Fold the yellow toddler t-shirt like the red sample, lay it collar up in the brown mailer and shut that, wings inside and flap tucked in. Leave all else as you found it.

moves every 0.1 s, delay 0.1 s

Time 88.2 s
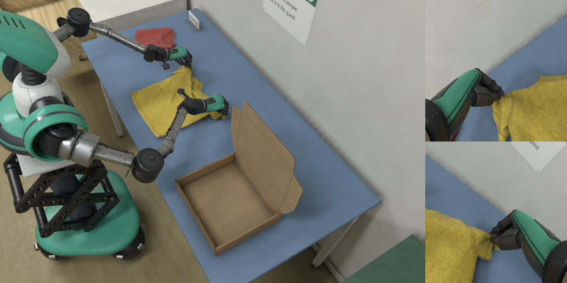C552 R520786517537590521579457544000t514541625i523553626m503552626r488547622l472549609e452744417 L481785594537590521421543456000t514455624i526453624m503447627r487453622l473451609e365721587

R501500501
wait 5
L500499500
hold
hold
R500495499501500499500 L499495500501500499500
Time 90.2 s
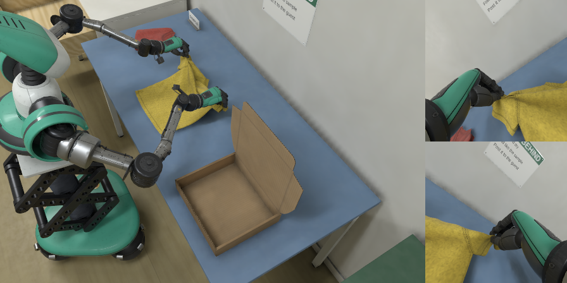C552 R519768515550582527572443540000t514541625i523553626m503553626r488547622l472549609e452741410 L479768595549583528428556460000t514455624i526453624m503447627r487453622l473451609e357718591

L500498500500500499500
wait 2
R500500500
R500500499 L499500501
R501499498 L499499502
R502498497 L499499502
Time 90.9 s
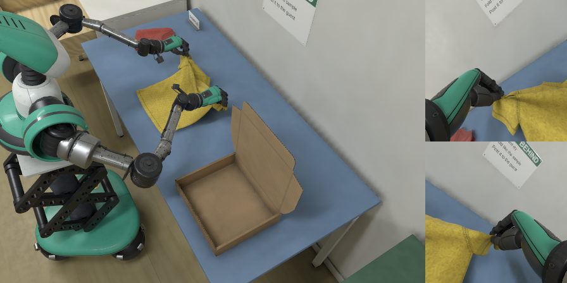C552 R519767514550582528572443539000t514541625i523553626m503553626r488547622l472549609e452740410 L478767595550582528428557460000t514455624i526453624m503447627r487453622l473451609e357718591

R502498497 L499498502
R502499496 L498499502
R502499496 L498498503e500495500
R501498497 L498498503e500495500
R501498497 L499498503e500497500
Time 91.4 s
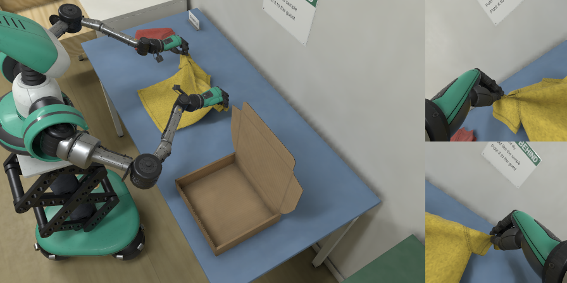C552 R520767513550582528572443539000t514541625i523553626m503553626r488547622l472549609e452740408 L478767597550582528428557460000t514455624i526453624m503447627r487453622l473451609e356717591

R501498497 L498499503e498500501
R502498497500499499500
L499499502
hold
hold
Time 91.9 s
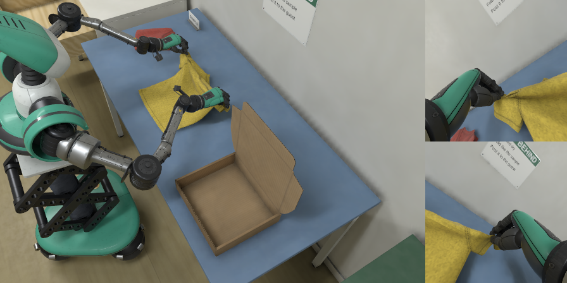C552 R521766512551582528571442540000t514541625i523553626m503553626r488547622l472549609e452740407 L477766598550582528428557460000t514455624i526453624m503447627r487453622l473451609e355717591

hold
hold
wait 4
R500499499 L499498500
R500498498 L498497501
R501497497 L498497501
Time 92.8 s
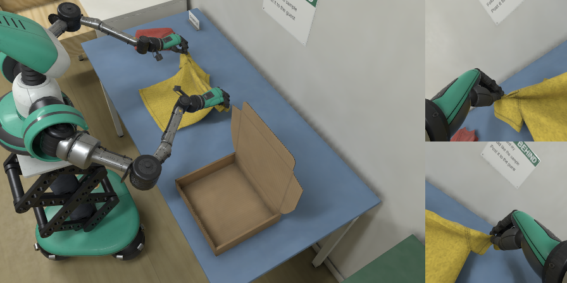C552 R521766511551582528571442540000t514541625i523553626m503553626r488547622l472549609e451740407 L477766598550582528428557460000t514455624i526453624m503447627r487453622l473451609e355717592

R501496497 L498497501
R500497497 L498497501
R500497498 L498497502
R500497498500500501500 L498497502
R500496498 L498496502
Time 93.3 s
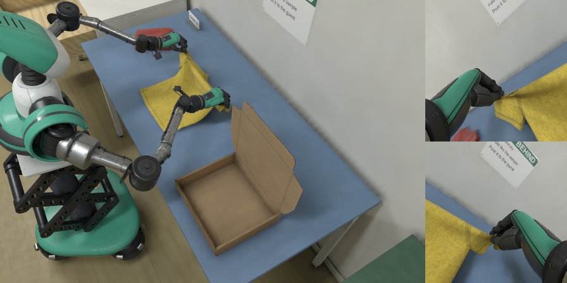C552 R521765510550582528571442540000t514541625i523553626m503553626r488547622l472549609e451739406 L476765599550582528428557460000t514455624i526453624m503447627r487453622l473451609e354716592

R500497497
R500497497 L498497501
R501497497 L498497502
R501497497 L498496502
R500498497 L498497501
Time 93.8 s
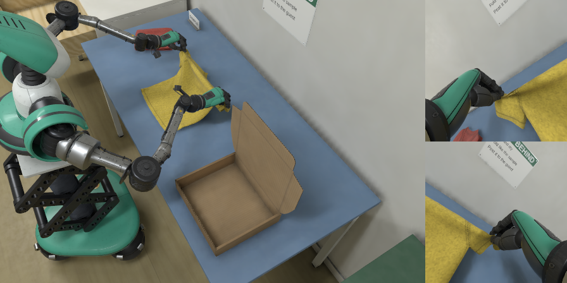C552 R521763509550582528572443540000t514541625i523553626m503553626r488547622l472549609e451738405 L475764600550582528428557460000t514455624i526453624m503447627r487453622l473451609e353716592

R500497497 L498497501
R500497498 L498497502
R500497498 L498497502
R500497498 L498497501
R501497497500501500500 L498497501
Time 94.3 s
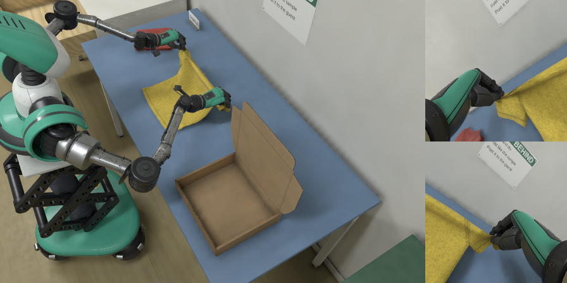C552 R521762508550582528572443540000t514541625i523553626m503553626r488547622l472549609e451737404 L475762600550582528428557460000t514455624i526453624m503447627r487453622l473451609e352715593

R501497497 L498497502
R500497497 L498497502
hold
hold
hold
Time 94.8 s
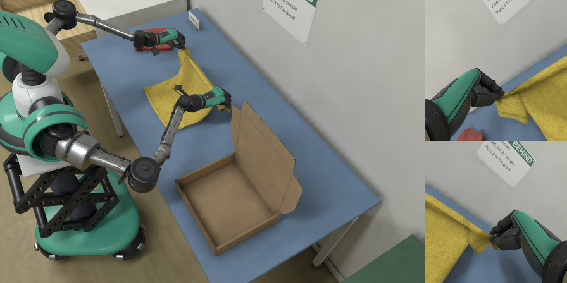C552 R522761507550582528572443539000t514541625i523553626m503553626r488547622l472549609e451737403 L474761601550582528428557460000t514455624i526453624m503447627r487453622l473451609e351715593

hold
R503500502 L503500501
R506501506 L507501502
R510503510 L511503504
R512506512e504500514 L514506504
R514509512 L516509504
R513512512500499500500 L516512504
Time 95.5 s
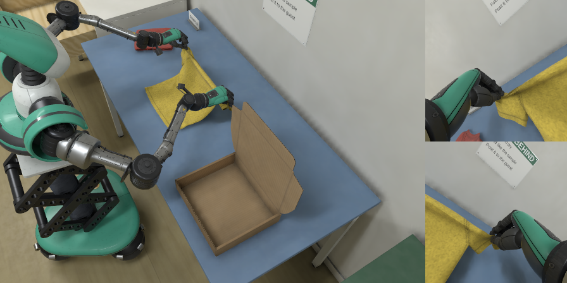C552 R526763511550582527572443540000t514541625i523553626m503553626r488547622l472549609e453737409 L479763602550582528428557460000t514455624i526453624m503447627r487453622l473451609e356716591

R512516510 L514515505
R510518508 L512518505500500501500e515507493
R505519504499500501500 L507519503499500503500e512504494
R500520500498500504500 L501520501498500504500e508502496
R496520496497500506500 L494520498497500506500
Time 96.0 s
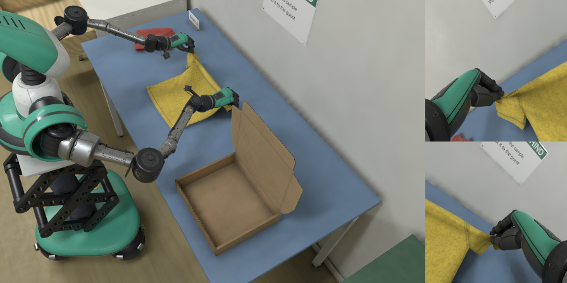C552 R531771515549583527572444541000t514541625i523553626m503553626r488547622l472549609e453740415 L485771604548583527427556460000t514455624i526453624m503447627r487453622l473451609e362719588

R492519494496500507500 L491519497496500507500
R490518492495500507500 L489517496496500507500
R490517491495500508500 L488517496495500508500
R490516491494500510500 L488517495494500510500
R490516492493500512500 L488516495493500512500
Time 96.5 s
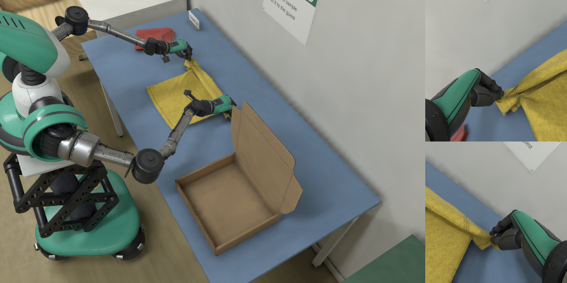C552 R526782511537591521579458544000t514541625i523553626m503552626r488547622l472549609e453740414 L480782603537591520421542456000t514455624i526453624m503447627r487453622l473451609e363718588

R490514493493500512500 L488515495494500512500
R491512494494500511500 L489511497494500511500e506488497
R493508494495500508500 L491509497495500509500
R495505496496500506500 L494505498497500506500
R497503497 L497503498498500504500
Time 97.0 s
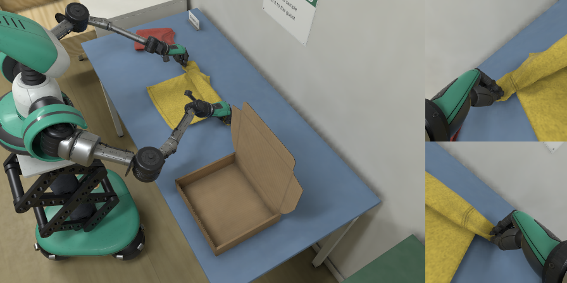C552 R522788508521597512585476548000t514541625i523553626m503552625r488547622l472549609e453738414 L474788601521597512415524453000t514454624i526453624m503446627r487453622l473451609e365714587

R499501499
hold
L499500500
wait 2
Rt503522490i497487494m501496497r499504500l499503500 Lt504480491i494507497m501508496r500496500l499496500
R500499500t502503497i498502499m501506499r499514501l498511501 Lt502500498i495494500m501496498r499486501l498488501
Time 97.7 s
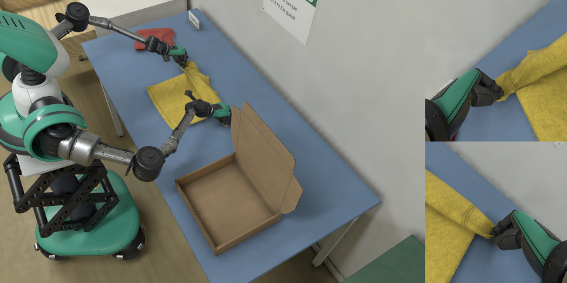C552 R521789507518598510585479548000t514541625i522553626m503553625r487548622l472550609e454738415 L473789600518598510414520453000t514454624i525453625m503446627r487452622l472450609e365714587

Rt501487500i499514500m501515500r499523502l499518501 L500499500t501518500i497479502m501486499r499477502l499482501
R500498500t502482500i500516499m501516500r500516500l501519500 Lt503523501i499482501m501488499r500484500l500482500
Rt501481501i500516499r501507499l502512499 L500498500501500499500t504524500i499481499m500488499l501489499
R500498500t500491500i500507499m500505500r501503498l501506499 L500498500t501510500i499492499m500495499r501497498l501494499
Rt500498500i500501500 Lt500502500i499497500m500498500
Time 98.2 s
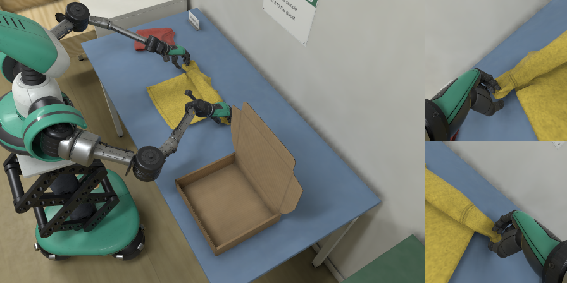C552 R521789507518598510585479548031t515524624i521570625m504569625r487567622l472570610e454738415 L473789600518598511415521453031t515477624i521431625m504431625r487433622l472430610e365714587

R500498500500501500500l500501500
L500499500i500502500
Lt500499500
hold
hold
R499492500500500501500t500497500i500503500m500503500r500503500l500503500 L499492499t500503500i500497500m500497500r500497500l500497500
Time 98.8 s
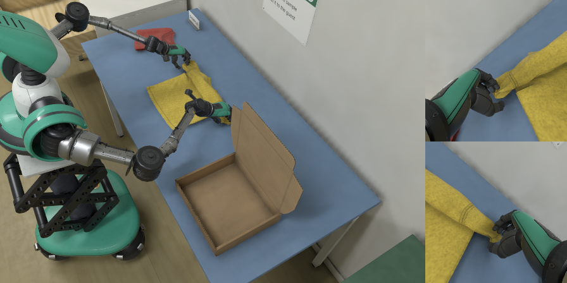C552 R521788507518598510586479547031t515524624i521569625m504570625r487569621l472572609e454738415 L473788600518598511414521453030t515476624i521431625m504431626r488430621l472428609e365714587

R499484499500500502500e503490498 L499483499499500501500
R497473498499499502500r500503500 L497473497498501502500
R492470496498499503500t500499500 L493470494498501503500e492480502
R480473496498500504500 L484473485498500504500
R469482495498500504500 L476482477498500505500
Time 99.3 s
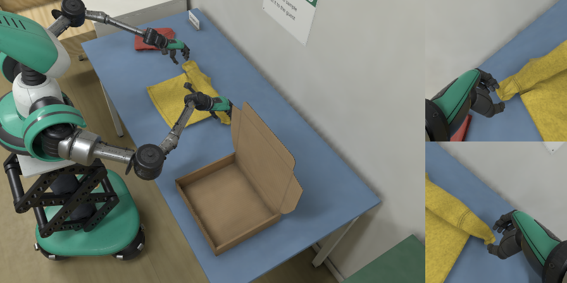C552 R517777506514599508586484548036t515521624i521572625m504573625r487573621l472575609e455733412 L470777597515599508414517453036t515479624i521428625m504428626r487428622l472426609e361706588

R462488496498500504500 L472489471498500504500
R461492496498500503500 L471492470498500503500
R459496498498500503500 L471495469498500503500e481492505
R459498498498500503500 L471498469498500504500e485491503
R458500498498500504500 L472500469498500504500
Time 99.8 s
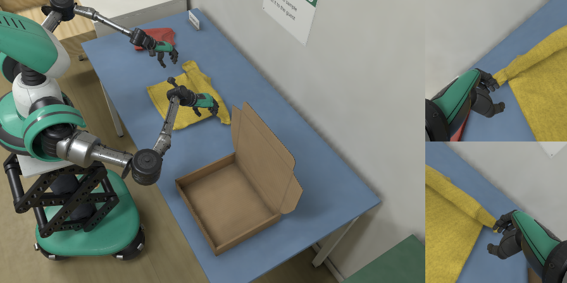C552 R497773505509599505587490548036t515521624i521572625m504573625r487573621l472575609e454732407 L455773582509599505413511452036t515479624i521428625m504428626r488428622l472426609e351702591

R458503498498500504500e499498496 L473503469498500504500
R458509499498500504500 L474509470498500504500
R460513500498500504500 L475513472498500504500
R465515500498500504500 L478515475498500503500
R470514501 L483514478498500503500
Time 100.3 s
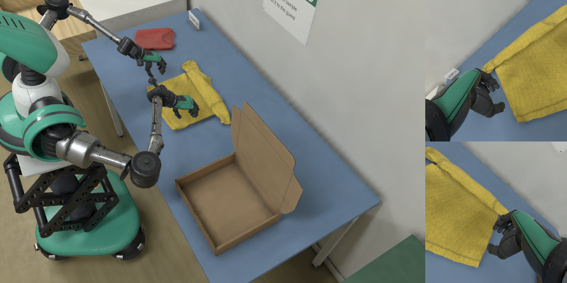C552 R478777504503600503587496548036t515521624i521572625m504573625r487573621l472575609e453732405 L443777569504600502413505452036t515479624i521428625m504428626r488428622l472426609e347702592

R477512501499499502500 L487512484
R484509500 L491509489e501500500
R492505500499500501500 L495505495
hold
hold
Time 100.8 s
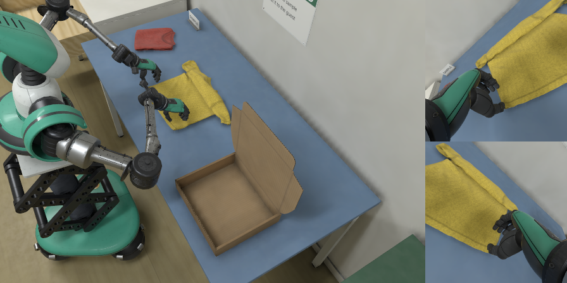C552 R470782505501600501587498549036t515521624i521572625m504573625r487573621l472575609e453735406 L438782563502600501413502452036t515479624i521428625m504428626r488428622l472426609e347704593

hold
R500502499 L501502498
R500505498 L501505497
R500509497 L501509497500500501500
R501510497 L501511497
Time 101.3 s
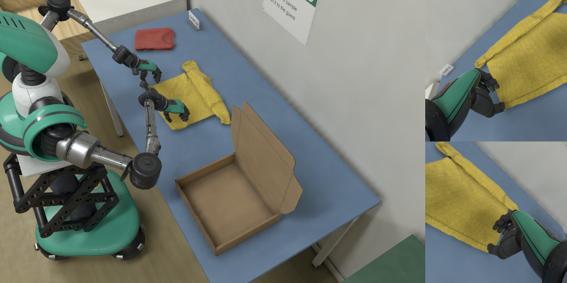C552 R470784504501600501587499549036t515521624i521572625m504573625r487573621l472575609e452736406 L439784562501600501412502452036t515479624i521428625m504428626r488428622l472426609e349705592

R501511497 L502511496
R500511498 L502510496
R499509498 L502508497
R500506499 L501506498
R500503499 L500504498
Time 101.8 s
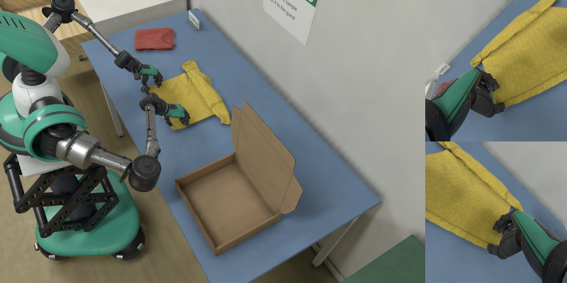C552 R470789503501600501587499549036t515521624i521572625m504573625r487573621l472575609e451738405 L440789560501600501412501452036t515479624i521428625m504428626r488428622l472426609e352707592

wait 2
L500499500
hold
R500501500 L500501500
R500503500 L500503500
R500504500 L500504500
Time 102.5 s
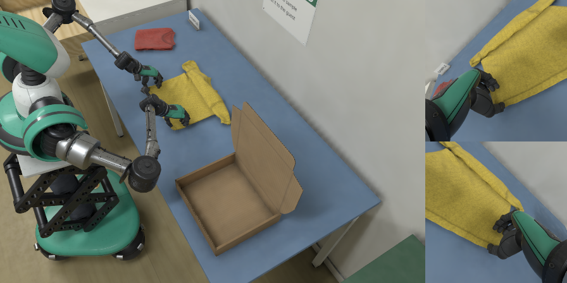C552 R470790503501600501587499549036t515521624i521572625m504573625r487573621l472575609e451738405 L440790560501600501412501452036t515479624i521428625m504428626r488428622l472426609e352707592

R500504500 L500504500
R500504500 L500504500
R500504500 L499504500
R500505500
R500505500
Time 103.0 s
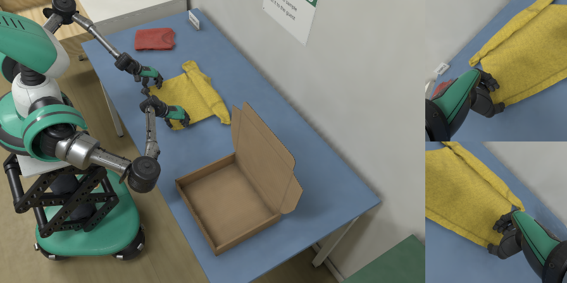C552 R470791503501600501587498549036t515521624i521572625m504572625r487573621l472575609e451739405 L440791560502600501412502452036t515479624i521428625m504428625r488428622l472426609e353708592

L500504500
Rm500500501
Rt500500501 Li501499500
hold
Rt500502500i500498500m500498500r500497500l500498500 Lt500497500i500502500m500503500r500503500l500503500
Rt500505500i500496500m500495500r500495500l500495500 Lt500495500i500504500m500505500r500505500l500505500
Rt500505500i500495500
R500504499i500495500m500495500r500495500l500495500 Li500504500m500505500r500505500l500505500
Rt501505500i500495500m500495500r500495500l500495500 Lt500496500i500504500m500505500r500505500l500505500
Rt501505500i500495500m500495500r500495500l500495500 Li500504500m500505500r500505500l500505500
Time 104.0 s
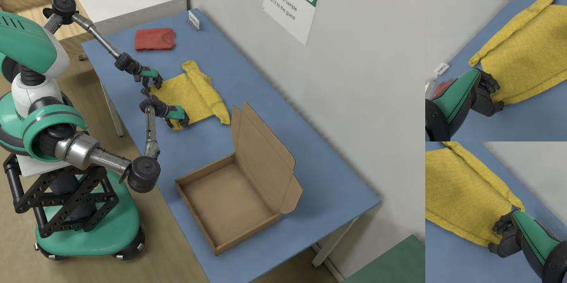C552 R470791503501600501587499549028t514525625i521567625m504567625r487568621l472570609e451739405 L440791560501600501412502452028t515475624i521432625m504433625r488433622l472431609e353708592

Rt501505500i500495500m500495500r500495500l501494500 Lt501496500i500504500m500505500r500505500l500506500
Rt500505500i500495500m500495500r500495500l501494500 Lt501496500i500504500m500505500r500505500l500506500
Rt500505500i500495500m500495500r500495500l500494500 Lt501496500i500504500m500505500r500505500l500506500
Rt500506500i500495500m500495500r500495500l500494500 L500505501t500496500i500504500m500505500r500505500l500506500
Rt500506500i500495500m500495500r500495500l500494500 Lt500495500i500504500m500505500r500505500l500506500
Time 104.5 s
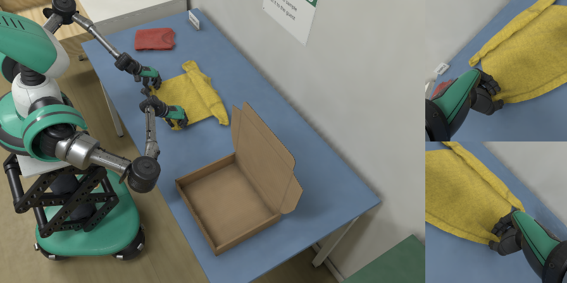C552 R470791503501600501587498549015t515530625i521560625m504560625r487560622l473561609e451739405 L440791560501600501412502452017t515471624i521438625m504440625r488441622l472440609e353708592

Rt500506500i500495500m500495500r500495500l500494500 Lt500495500i500504500m500505500r500505500l500506500
Rt500506500i500494500m500495500r500495500l500494500 L499504500t500495500i500504500m500505500r500505500l500506500
Rt500507500i500494500m500495500r500495500l500494500 Lt501494500i500504500m500505500r500505500l500506500
Rt500508499i500493499m500495500r500495500 Lt500494500i500504500m500506500r500505500
Rt501503499i500493498m500495500r500495500 Lt500497499i500505500m500506499r500505500
